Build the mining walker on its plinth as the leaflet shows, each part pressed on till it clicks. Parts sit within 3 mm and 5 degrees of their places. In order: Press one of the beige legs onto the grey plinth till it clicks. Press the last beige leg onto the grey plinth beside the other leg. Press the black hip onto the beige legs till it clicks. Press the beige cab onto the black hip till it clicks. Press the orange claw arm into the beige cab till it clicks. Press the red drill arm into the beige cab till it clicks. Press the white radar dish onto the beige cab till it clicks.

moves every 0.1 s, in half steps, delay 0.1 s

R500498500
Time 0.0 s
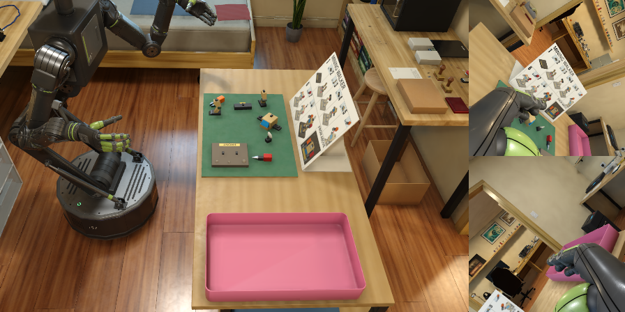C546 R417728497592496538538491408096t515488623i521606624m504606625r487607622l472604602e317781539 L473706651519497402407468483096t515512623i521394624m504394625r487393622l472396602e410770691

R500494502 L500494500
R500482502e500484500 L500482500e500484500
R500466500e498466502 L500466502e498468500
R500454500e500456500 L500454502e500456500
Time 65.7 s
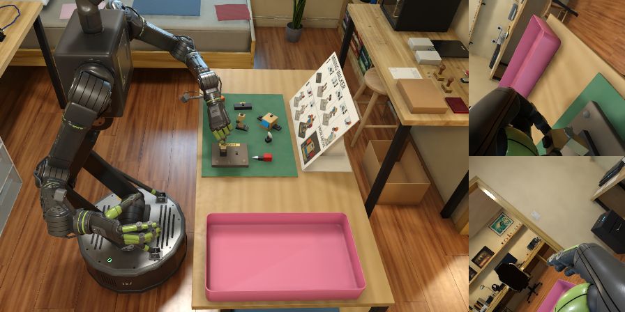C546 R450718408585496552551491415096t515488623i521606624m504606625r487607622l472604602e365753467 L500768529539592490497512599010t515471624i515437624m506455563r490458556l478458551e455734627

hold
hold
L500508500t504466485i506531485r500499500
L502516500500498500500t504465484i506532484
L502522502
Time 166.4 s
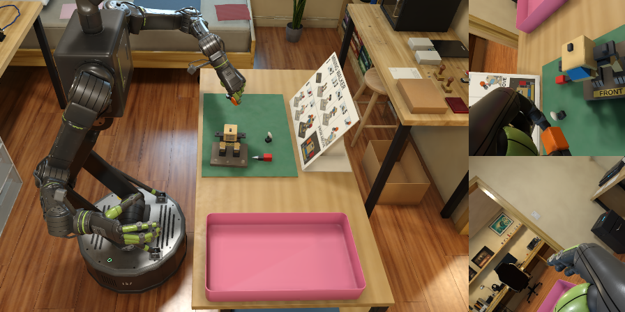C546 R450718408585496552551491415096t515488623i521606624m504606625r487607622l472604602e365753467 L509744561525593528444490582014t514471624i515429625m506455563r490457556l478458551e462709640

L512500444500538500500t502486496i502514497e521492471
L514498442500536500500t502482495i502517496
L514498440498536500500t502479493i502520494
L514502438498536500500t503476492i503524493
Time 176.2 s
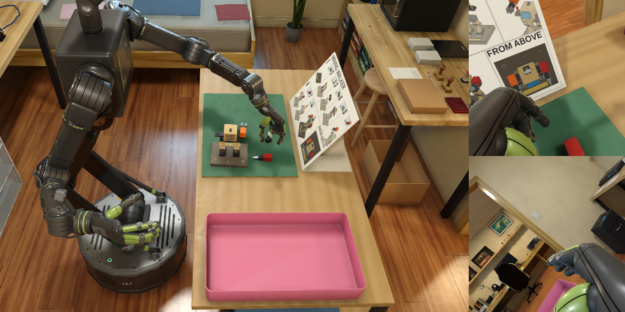C546 R450718408585496552551491415096t515488623i521606624m504606625r487607622l472604602e365753467 L544771534490591459401490504031t515485624i515421625m506456574r490460566l479461560e468724607

L498500500
hold
hold
L496506494
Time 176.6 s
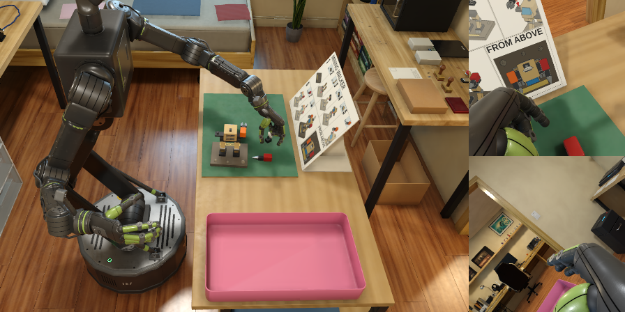C546 R450718408585496552551491415096t515488623i521606624m504606625r487607622l472604602e365753467 L544772534490591459401490503031t515485624i515421625m506456574r490460566l479461560e468725607

L495516482
L493526474e501504476
L493532474
L495532480
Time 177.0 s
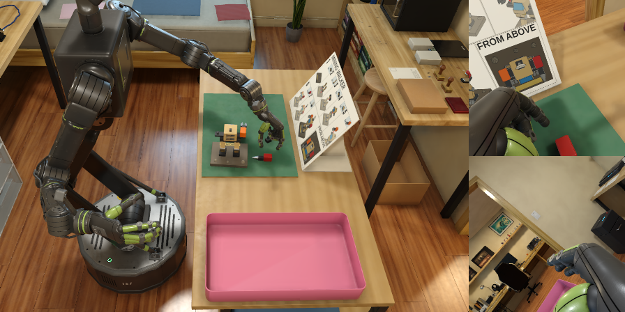C546 R450718408585496552551491415096t515488623i521606624m504606625r487607622l472604602e365753467 L544776530490591459401490503031t515485624i515421625m506456574r490460566l479461560e468726603

L494530490t500496500i500505500
L496520498t501492499i501508499m500500499l500500499
L498512502t500497500i500504500m499500500l500500499
L500504502t501490499i501509499m500500499r500500499
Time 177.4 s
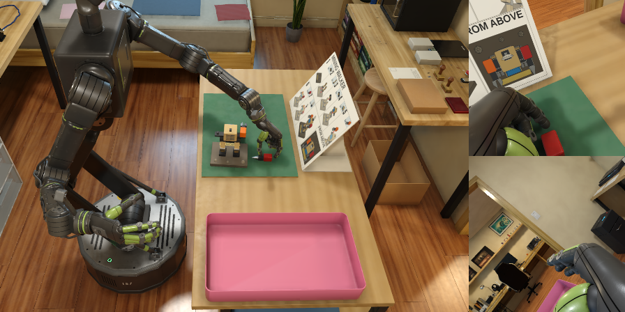C546 R450718408585496552551491415096t515488623i521606624m504606625r487607622l472604602e364753467 L543783527490591459401490503023t515480624i516427625m506456574r490460566l479461559e467728599

Lt499502501i499499501m500500501r500500501l500500501
Lt499501501r500500501l500500501
Lt499497500i499503500
Lt499496500
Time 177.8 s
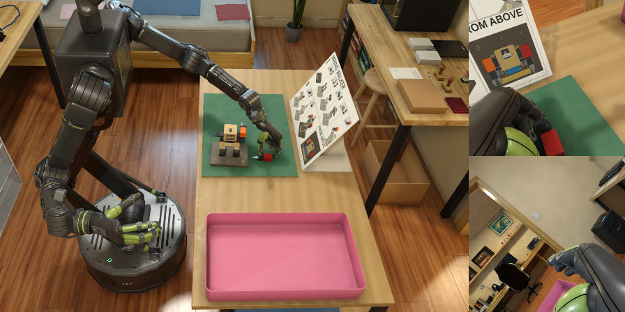C546 R450718408585496552551491415096t515488623i521606624m504606625r487607622l472604602e365753467 L543783527490591459401490503021t516478624i515428626m506457574r490460566l479461560e467728599

Li500506500
Lt500495500i500505500
Li500500499
Lt499494500
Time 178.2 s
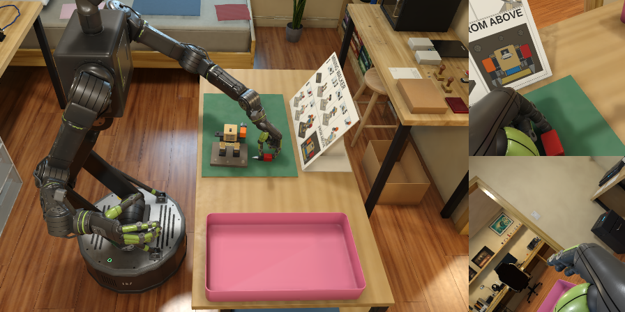C546 R450718408585496552551491415096t515488623i521606624m504606625r487607622l472604602e365753467 L543783527490591459401490503018t515477625i515432626m506457575r490460566l478461560e467728599

Lt500493498i501509498m500500499r500500499l500500499
Lt501481495i503522495m500500497r500500497l501500498
Lt502470489i505532488l501500497
Lt503467488i506532487m500500497r500500497
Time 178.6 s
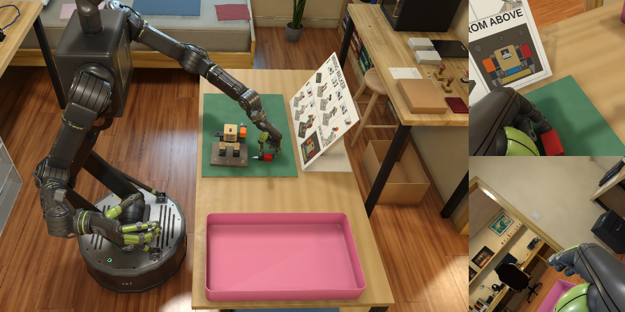C546 R450718408585496552551491415096t515488623i521606624m504606625r487607622l472604602e365753467 L543783527490591459401490503016t516476624i515433625m506457573r490460565l479461559e467728599

Lm500500497r500500497l501500497
Lm500500497r500500497
Lm500500497r500500497l500500498
Lm500500497r500500497l500500498
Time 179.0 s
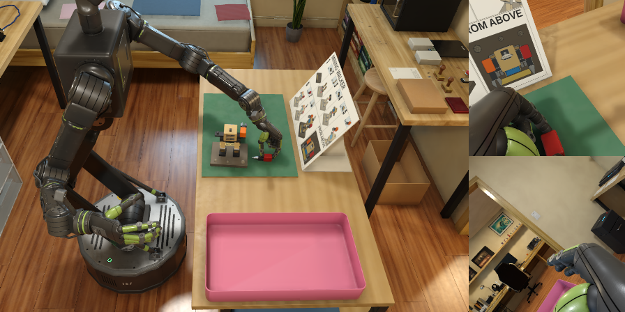C546 R450718408585496552551491415096t515488623i521606624m504606625r487607622l472604602e365753467 L543783527490591459400490503015t516475624i515434625m506456569r490460561l479461555e467728599

hold
L498498502m500500497r500499498l500499498
L498482502
L498460504500502500500
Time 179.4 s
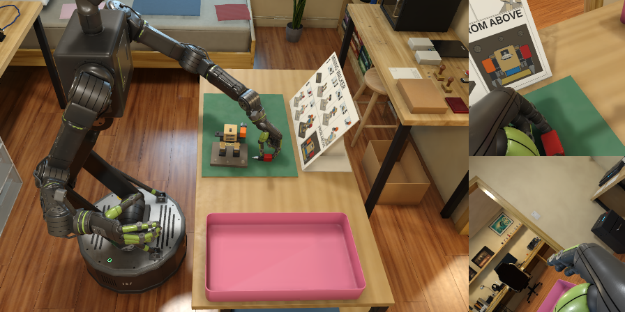C546 R450718408585496552551491415096t515488623i521606624m504606625r487607622l472604602e365753467 L543783527490591459401490503015t516475624i515434625m506456565r491460558l479460553e467728600

L500436502498514500500t502475492i505525491m500499498r499499498l500499499
L500424502498524500500t501483495i503517495m500499498
L500420502500532500500t501485496i502515496r500499499l500499499
L500422500500536500500m500499499r500498499l500499499
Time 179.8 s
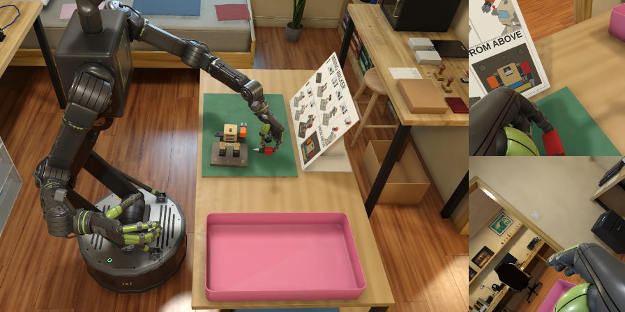C546 R450718408585496552551491415096t515488623i521606624m504606625r487607622l472604602e365753467 L543771527486591460401491512015t515475624i517434626m506455563r490459556l478459552e469724602

L500426502498538500500
L496432502498538500500
L488436502498538500500
L480440499500538498500e512464498
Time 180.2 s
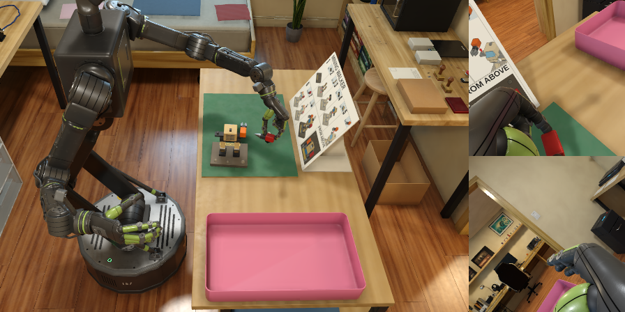C546 R450718408585496552551491415096t515488623i521606624m504606625r487607622l472604602e365753467 L542754527474590466410491543016t515475624i515434626m506455562r490457555l478458551e473714602

L472448501500536498500
L464454505500536500500t502483496i503518495
L456462505498538502500t501484496i502516495
L452470502498538500500
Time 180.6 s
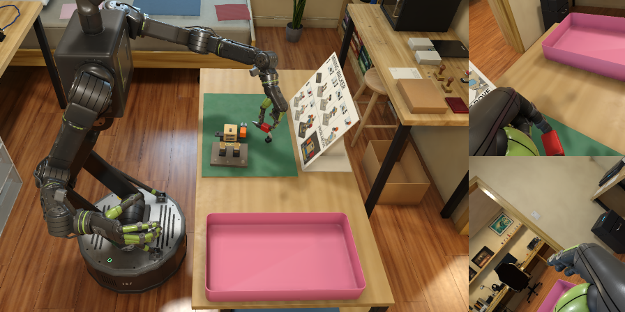C546 R450718408585496552551491415096t515488623i521606624m504606625r487607622l472604602e365753467 L537744527468591473423491563016t515475624i515434626m506455562r490457555l478458551e475710603

L448478502498538500500
L444484504500538502500t502484496
L444490504500536502500
L442494504498536500500
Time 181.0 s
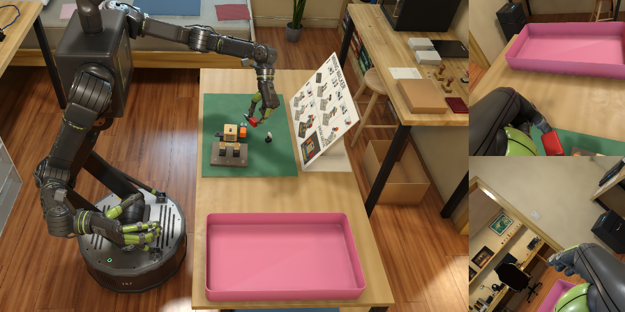C546 R450718408585496552551491415096t515488623i521606624m504606625r487607622l472604602e365753467 L525739528461590483445492583016t515476624i515434625m506455562r490457555l478458551e475709604

L438498504498538500500
L436500504500538500500t501482495i503517495
L434502504500536502500t501479494i503520494
L434506504500536502500t501482495i503517495
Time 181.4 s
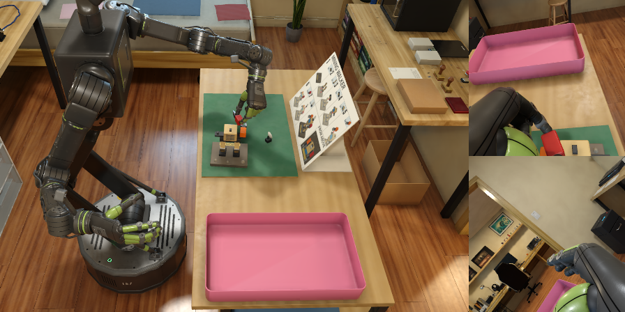C546 R450718408585496552551491415096t515488623i521606624m504606625r487607622l472604602e365753467 L512739529458591494470492595016t516476624i515434625m506455562r490457555l478458551e474712605

L436512504500534502500t501484496i502515496e496510504
L442518502500530500500
L458526503498522500500t502482496i503517495
L472530503498518502500t502484496i503516495
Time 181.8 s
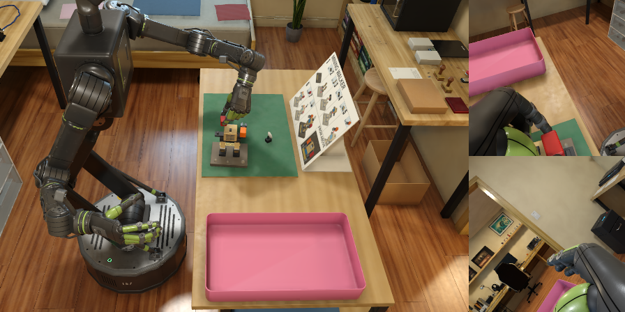C546 R450718408585496552551491415096t515488623i521606624m504606625r487607622l472604602e365753467 L497743529458590506498492600016t515475624i515434626m506455562r490457555l478458551e472716606

L486528502500512502500
L496522500
L500510502
hold
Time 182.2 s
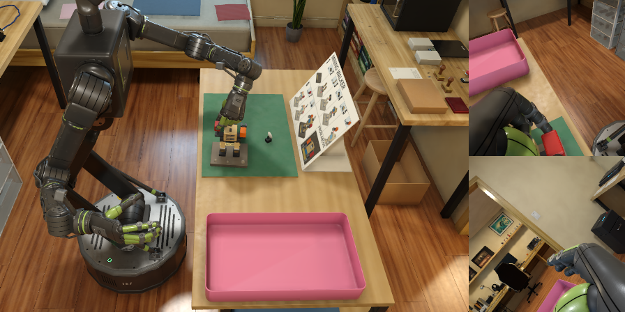C546 R450718408585496552551491415096t515488623i521606624m504606625r487607622l472604602e365753467 L495748530457590509505492600016t516476624i516434625m506455562r490457555l478458551e471718605

L498498502
hold
L498498502500502498500
L498504502500502496500
L498512500502502496500
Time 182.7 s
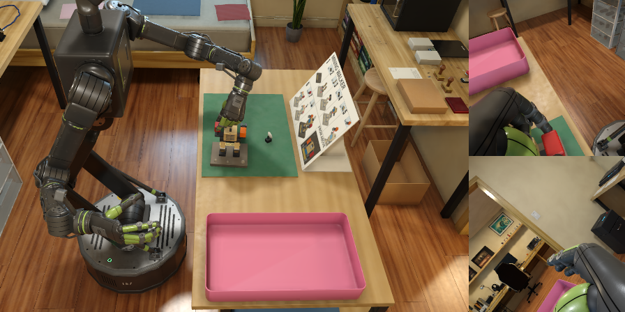C546 R450718408585496552551491415096t515488623i521606624m504606625r487607622l472604602e365753467 L495749530458590509505492600016t516476624i516434625m506455562r490457555l478458551e471718605

L498514500
L500510500500500498500
L500508502
L498506504
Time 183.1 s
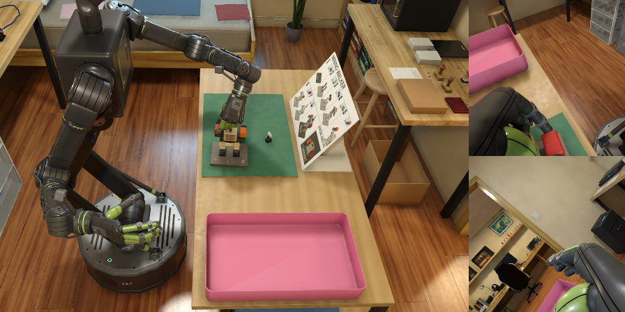C546 R450718408585496552551491415096t515488623i521606624m504606625r487607622l472604602e365753467 L495752529460591510506491599016t516476624i516434625m506455562r490457555l478458551e471719605

L498506502
L498508502
hold
hold
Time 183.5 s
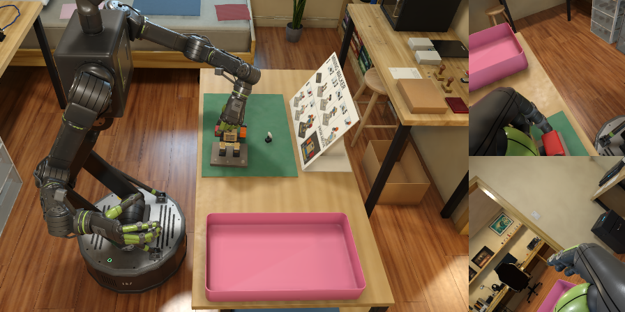C546 R450718408585496552551491415096t515488623i521606624m504606625r487607622l472604602e365753467 L495754529460591510506491599016t516476624i516434625m506455562r490457555l478458551e471720605

L496510502502502500500t502478494i503520494m500500501
L496518500t503468488i505530488r500500501
L494526500502502500500t503462484i506534484
L494534502502502500500t503457481i507536482
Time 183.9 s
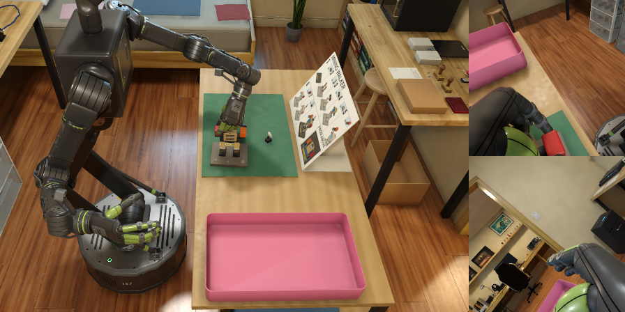C546 R450718408585496552551491415096t515488623i521606624m504606625r487607622l472604602e365753467 L495754529460591511506491599017t517477625i515436625m506455563r490457556l478458551e471720604

L494538504502502500500t503453478i509540477
L492540504500502500500r500500499
Li508539478
L492540506
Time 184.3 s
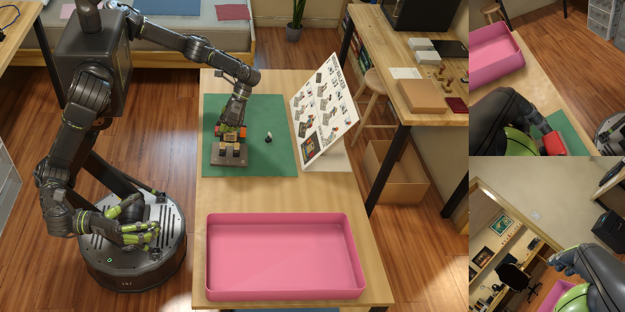C546 R449718408585495552551491415096t515488623i521606624m504606625r487607622l472604602e365753467 L495755529461591513508490599016t519477624i515437624m506455563r490457556l478458551e471720602

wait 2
L494528506498498502500
L496518506498496502500
L496506504498494502500
L498496504
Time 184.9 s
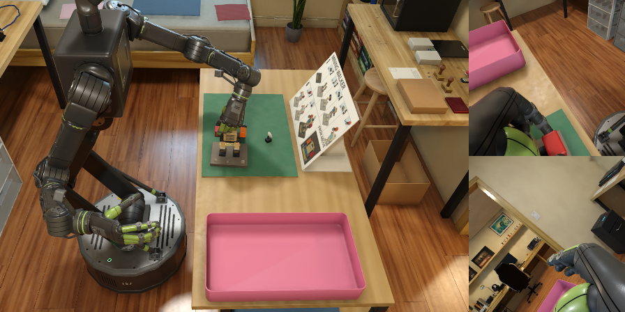C546 R449718408585495552551491415096t515488623i521606624m504606625r487607622l472604602e365753467 L495755529461591513507489599016t519477624i516437624m506455563r490457556l478458551e471720603

L498492504
L498490504t503457481i507538480m500500499
Li508539479
Lt504456479i508542476
